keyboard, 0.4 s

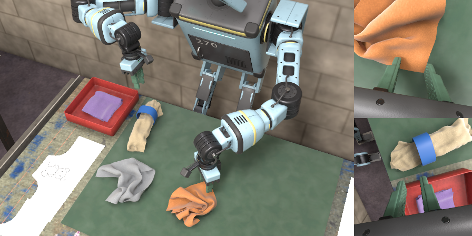R -181 1149 1179, 10 99 -14, -45 -8 -89, 24. L 57 1279 812, -1 100 -1, -34 1 94, 40. Base. Camera 2158, -3 75 66, 100 3 0

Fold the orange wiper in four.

L> a1 f7 w3 q1
